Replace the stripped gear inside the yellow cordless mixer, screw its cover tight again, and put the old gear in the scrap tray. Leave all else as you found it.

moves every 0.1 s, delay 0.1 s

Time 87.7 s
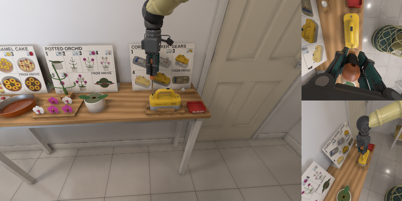C537 R505565398500600500473500404030e549467294

hold
R500500499
hold
R500502500
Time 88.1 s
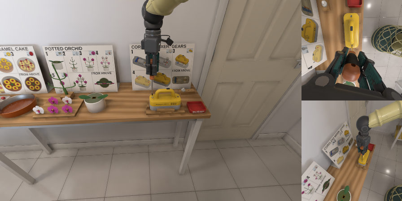C538 R505565398500600500473500404030e549467294

R499505500
R499508499
R500509499500499500500
R500506500500483500500
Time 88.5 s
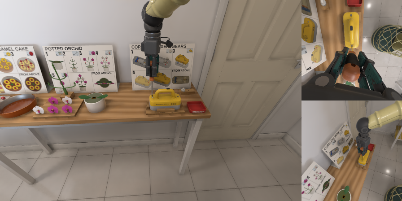C537 R505568398500600500473500404030e549468295

R499503500500461500500
R500501500500447500500e540512518
R500501500500443501500
R500501500500443501500e542518520
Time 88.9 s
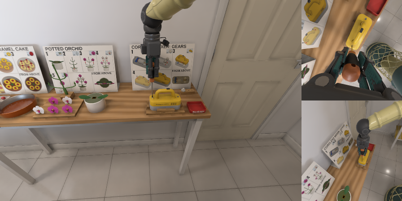C538 R505568398501600500551499414030e562472300

R499501500500443501500
R499501500500443501500e537521519
R499501500500443502500
R500500499500443502500e534524518
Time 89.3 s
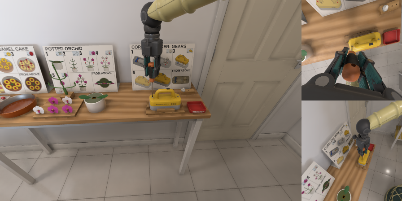C537 R505568398502600500598498481030e577480308

R500500499500443502500
R500500499500443501500e529526518
R500500499500443501500
R500500499499443502500e524526516
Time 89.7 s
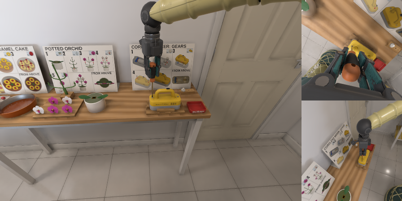C538 R505568397502600500585498553030e588490314

R500500499499443501500e522527516
R500500500499443501500
R500500500500443501500e518526514
R500500500500444501500
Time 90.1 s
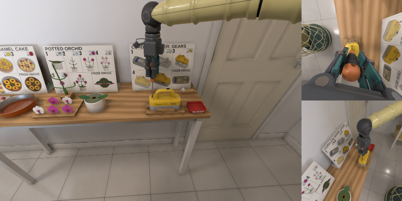C538 R505568397501600500516500599030e596500320

R501500500500445501500e513525513
R500500500499446501500
R500501500500446501500e510523512
R500501499500446500500
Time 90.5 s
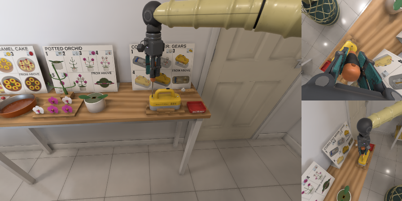C538 R505568397500600500439500579030e601510325

R500501500500446500500e507522510
R500501500500446500500
R500501500500446500500e505521510
R500498500500454500500
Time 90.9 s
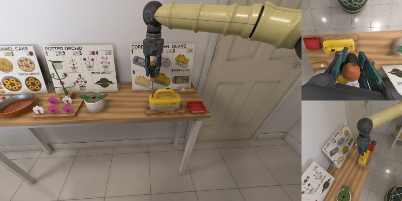C538 R505568397500600500401500510030e604518329

R500491500499475500500
R500487499499501500500
R499491498500528500500e497488495
R499497499500547500500e496485493
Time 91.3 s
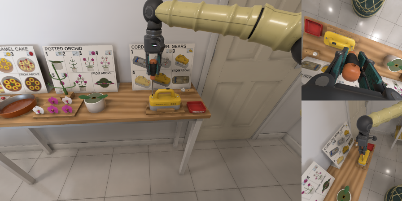C537 R505565397500600500400500507030e603517329

R499500500500553500500
R499499500499554500500e494480490
R499498499500554500500e494481491
R500499499500555500500
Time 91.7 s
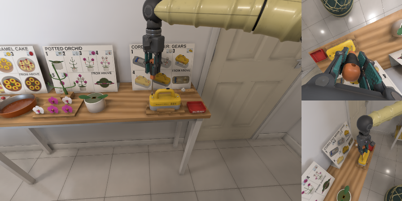C538 R505565397500600500444500583030e601509325

R500500500499555500500e491478489
R499499500499555500500e489480489
R498499500500555499500
R499499500500556499500e486477487
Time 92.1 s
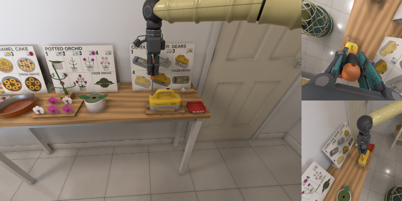C538 R505564397501600500523500597030e596499319

R499498499500557500500
R499500500499557500500e484477486
R499499501499556500500
R499499501500556500500e481477485
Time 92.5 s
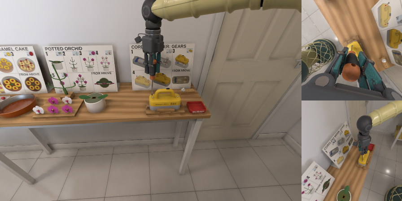C538 R505565397500600499588500547030e589489314

R499499500500558500500
R500499500500559500500e475477483
R500499500500559500500
R500500501500560500500e470478482
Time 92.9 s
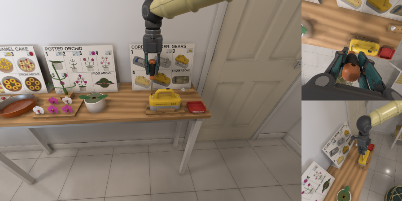C538 R505565397500600500596500472030e578479306

R500499500499560500500
R500500500499560499500e464481482
R500500500500560499500
R500500500500559500500e460484481
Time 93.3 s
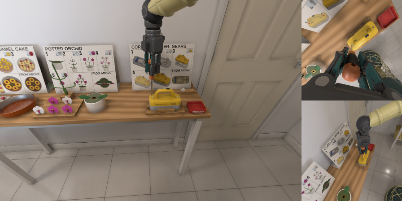C538 R505565398500600499538499407030e562471299

R500499500500552500500
R500499500500530500500e479494491
R500499500
R501500500500501500500
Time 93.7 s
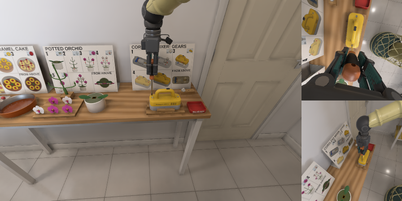C538 R505564398500600500490500400030e553468295

hold
hold
R499503500
R500507499
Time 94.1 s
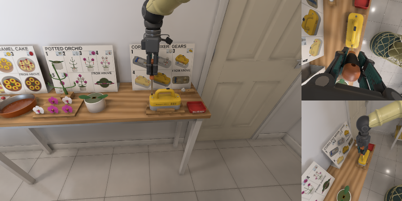C537 R505566398500600500490500401030e553468295

R500509499
R500508500500496500500
R499505500500476500500e518507510
R499502500500455500500e534512516
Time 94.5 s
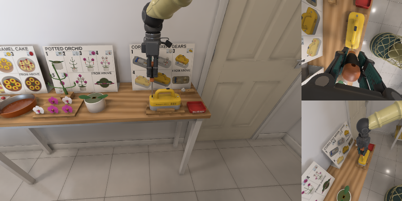C537 R505568398501600500505500400030e555469297

R500502501500445501500
R500501501500443501500e540517519
R499501500501443501500
R499501500501443501500e536521519
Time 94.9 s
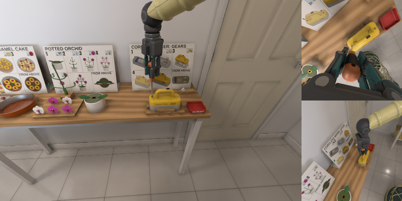C537 R505568398501600499577499436030e570476304

R499500500500443501500
R499500500500443502500e533524519
R499500499500443502500
R500500499500443502500e529526517
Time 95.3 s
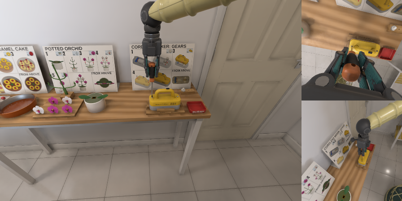C538 R504568398502600500599498516030e583485311

R500500499500443501500
R500500499500443501500e525527517
R500500499499443501500
R500500499499443501500e520527515
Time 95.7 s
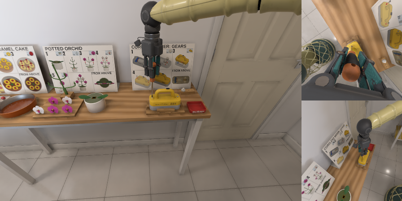C538 R504568397502600500553499585030e593496318

R500500499499445501500
R500500499499446501500e515525513
R500501499499446501500
R501501500499446501500e512524512
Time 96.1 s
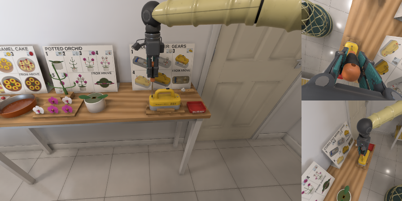C538 R505568397501600500474500596030e599505323

R500501500500446501500
R500501500500446500500e508523511
R500501500500446500500
R500501500500445500500e506521510
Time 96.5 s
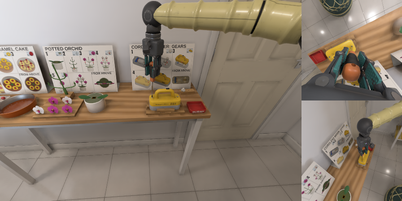C538 R505568397500600500408500538030e602514327

R500501500500445500500
R500500500500446500500e504520509
R500496500500458500500
R500489499500479500500
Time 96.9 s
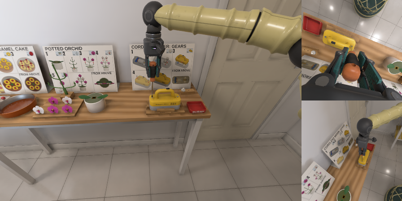C538 R505568397500600500403500475030e604522331

R500486498500507500500
R499491498500534500500e497486494
R499498500499550500500e496485493
R499501501499554500500
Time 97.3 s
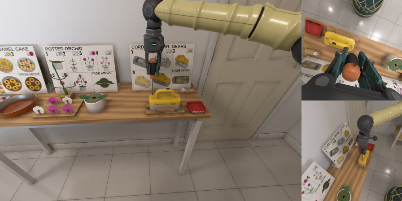C538 R505564397500600499403500523030e603517328

R499499500500554500500e495481491
R499498498500555500500
R499499499500554500500e494480490
R499499500499554500500
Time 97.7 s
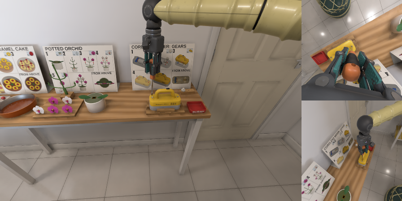C537 R505564397500600500442500581030e600508324

R499499500499554500500e490479489
R499499500500555500500
R499499500500555500500e488479488
R499499500499555500500
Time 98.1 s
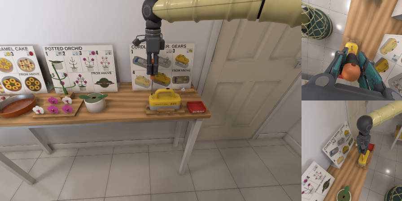C537 R504564397500600500529500596030e596498319

R499500501499556500500e485478488
R499499501500557499500
R500499500500557499500e481476485
R499499500500557500500
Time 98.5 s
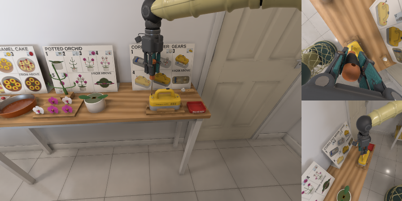C537 R504565397501600500586500551030e588489313

R500500501500558500500e478478484
R500499500499560500500
R500499500499560500500e472477482
R500499500500560500500
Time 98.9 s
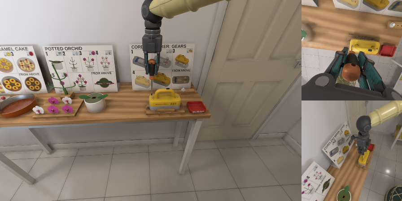C537 R504565398500600499594500465030e577479306

R500500500500559499500e466479481
R500499500500560499500
R501499500500560500500e462483481
R501499500500551500500
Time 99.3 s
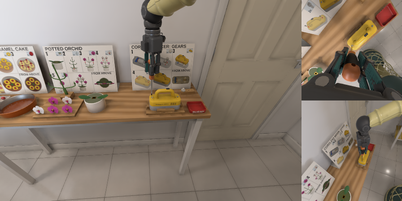C538 R505564398500600500531500405030e561470298

R501500500500527500500
R500500500
hold
R500499500500500500500
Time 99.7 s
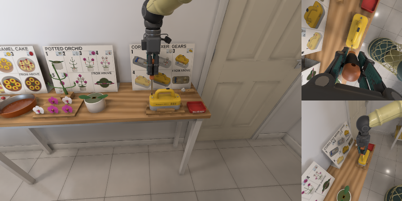C538 R505565398500600500507500400030e556469296

R499499499
hold
R500501500
R500504500
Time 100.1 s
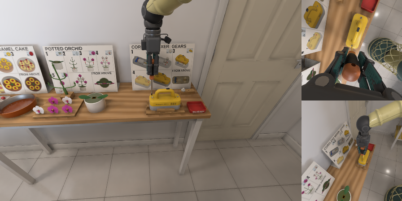C537 R505565398500600500507500400030e556469296

R500507499
R500509499
R500507500500491500500e508504506
R499504500500469500500e524510513
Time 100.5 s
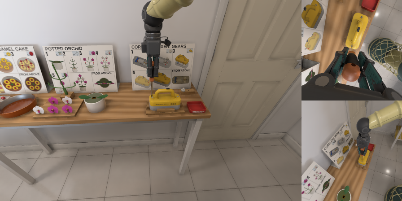C537 R505568398501600500518500402030e557470298

R500502500500451500500e535515518
R500500500500444501500
R500500500500443501500e537520520
R499500500500443501500
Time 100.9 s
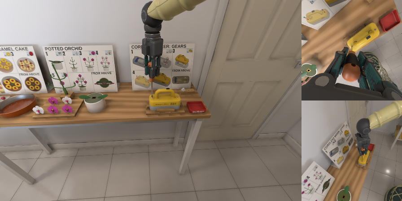C537 R505568398502600500585499447030e571476304

R499500500500444501500e533523519
R499500500500444501500
R499500500500443502500e530525518
R499500499500443502500
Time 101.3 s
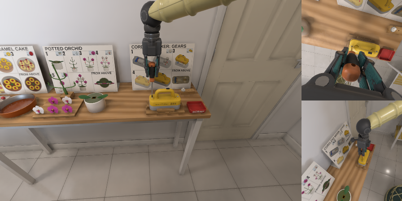C537 R504568398502600500598498519030e584485312

R499500499500443501500e525526517
R499500499500443501500
R500500499499443501500e522527516
R500500499499443502500
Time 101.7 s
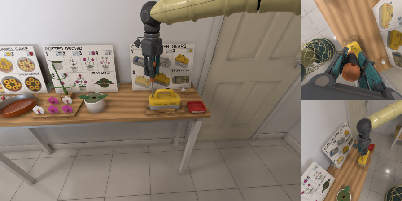C538 R504568397502600500551499586030e593496318

R500500499499444501500e517526514
R500500498499445501500
R500500499499445501500e513524512
R500500499500446501500
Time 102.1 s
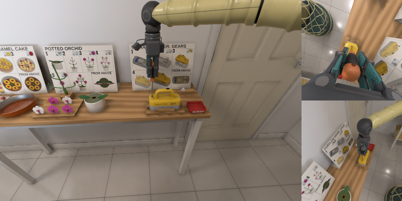C538 R505568397501600500470500595030e599505323

R500500500499446501500e509524512
R500501500500446500500
R500501500500446500500e507522511
R500500500500446500500
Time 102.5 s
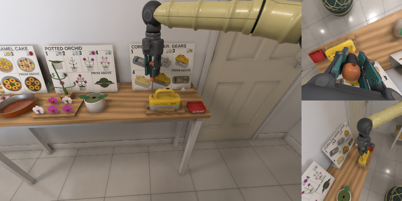C537 R505568397501600500410500544030e602515327

R500501500500446500500e505521510
R500501500500445500500
R500500500500447500500e503519508
R500494500500464501500
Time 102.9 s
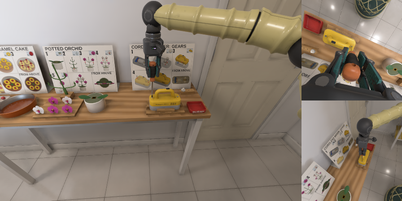C537 R505568397501600500406501466030e604523331

R500487499500487501500
R500488498500515500500
R499494498500538499500e497485494
R498499500499550500500e496485494
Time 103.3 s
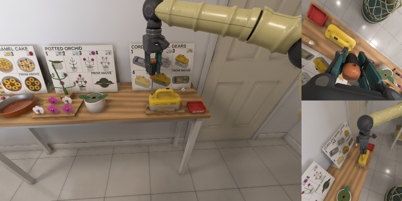C537 R505564397501600500402501480030e604520330

R499500501499553500500
R499499500500554500500e495480490
R499498499500554500500
R499500499500555500500e494480490
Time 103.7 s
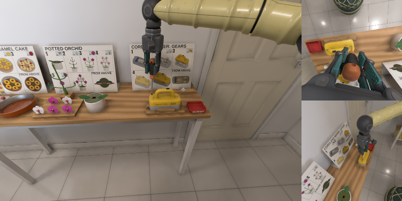C537 R504564397500600500418500557030e601511326

R499499500500555500500
R499499500499555500500e491480490
R499498500499554500500
R499500501500554500500e489480489
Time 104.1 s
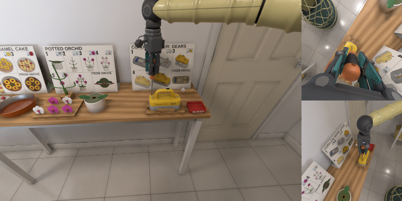C538 R504564397500600499485501599030e597502321

R499499500500556500500
R500499500499557500500e486478487
R500499500499556500500
R500500501500557500500e482477486
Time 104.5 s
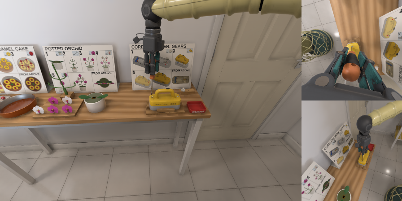C538 R504564397500600499564501577030e591493316

R499499500500558499500
R499499500499559499500e477476484
R500499500499559500500
R501500501500560500500e475477482
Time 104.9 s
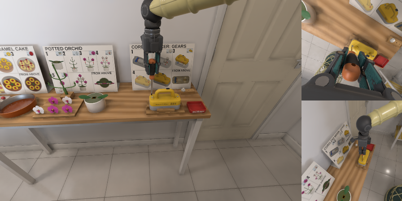C538 R504564398500600499600500500030e582482309

R501499500500560500500
R500499500500560500500e468478481
R499499499500560500500
R500500499499560499500e463482481
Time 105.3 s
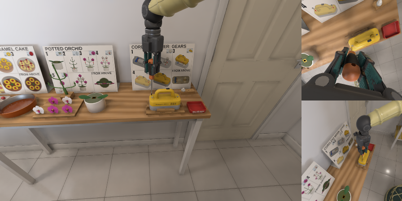C538 R505564398500600500562500422030e568473301

R501499500499546499500
R500499501500523500500
R500500500
hold
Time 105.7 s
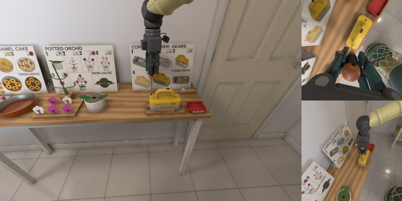C538 R505564398500600499524499403030e560470298

hold
hold
R501503501
R503507501
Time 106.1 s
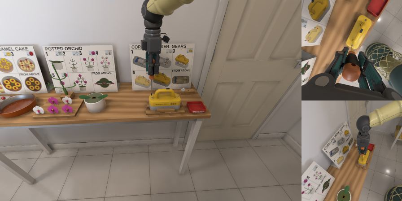C537 R505565398500600500524500403030e560470298

R502510500
R500508500500496500500
R498504500501476500500e516508510
R498502501501454500500e531515516
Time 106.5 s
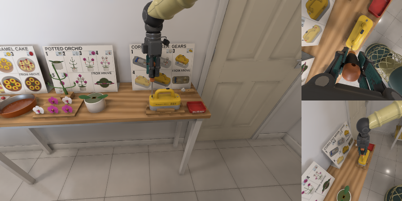C537 R505568398501600500547499412030e563472300

R499501501500444501500
R499501501500443501500e536521520
R497501500501442501500
R497501500500442501500e532523519
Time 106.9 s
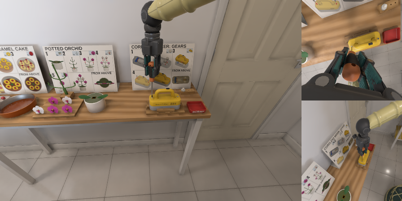C537 R505568398502600500595498468030e576480307

R498501499500442502500
R498501499500442502500e530526518
R498500498500442502500
R499500498499442502500e526527517
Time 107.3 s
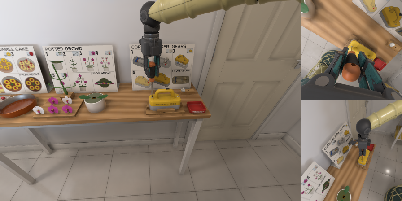C538 R504568398502600501580498560030e587489314

R499500498499442502500
R500501497499442502500e522528515
R501501497499443502500
R501500498498445501500e517527514
